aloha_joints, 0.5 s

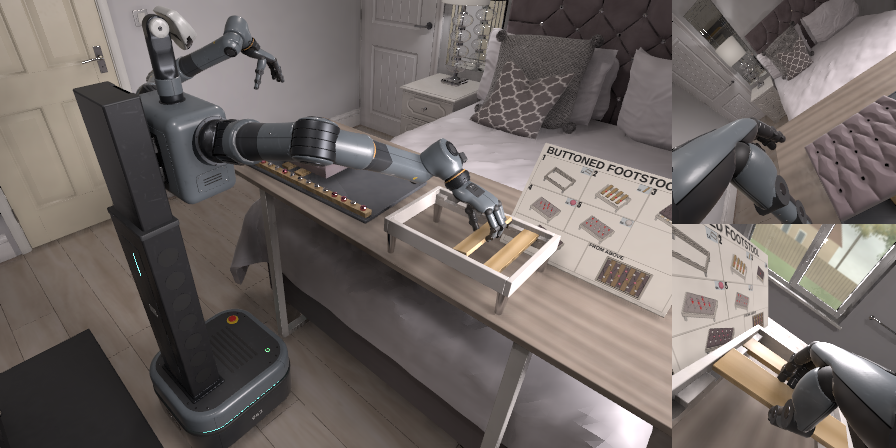R joints 59 110 -88 94 55 -62 111, 449 -747 124, 9 -17 -98, -1 -99 17, 34, tips 17 22 123, 26 72 125, 6 73 124, -15 72 121. L joints 54 72 -24 129 69 -99 63, 529 206 297, 0 0 -100, -100 -8 0, 96, tips 17 13 122, 29 -106 123, 6 -107 125, -18 -107 121. Torso joints 622. Base. Camera -467 -1115 767, 59 58 -56, 69 -72 -2
[0.951, 1.258, -0.422, 2.259, 1.197, -1.736, 1.107, 1.00, 0.017, 0.013, 0.122, 0.029, -0.106, 0.123, 0.006, -0.107, 0.125, -0.018, -0.107, 0.121, 1.025, 1.923, -1.537, 1.640, 0.968, -1.079, 1.932, 0.35, 0.017, 0.022, 0.123, 0.026, 0.072, 0.125, 0.006, 0.073, 0.124, -0.015, 0.072, 0.121, 0.622, 0.000, 0.000, 0.000]

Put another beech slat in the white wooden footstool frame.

[0.950, 1.259, -0.421, 2.260, 1.197, -1.736, 1.107, 1.00, 0.017, 0.013, 0.122, 0.029, -0.106, 0.123, 0.006, -0.107, 0.125, -0.018, -0.107, 0.121, 1.013, 1.930, -1.543, 1.657, 0.970, -1.056, 1.957, 0.19, 0.020, 0.052, 0.113, 0.024, 0.053, 0.119, 0.006, 0.067, 0.122, -0.015, 0.067, 0.120, 0.622, 0.000, 0.000, 0.000]
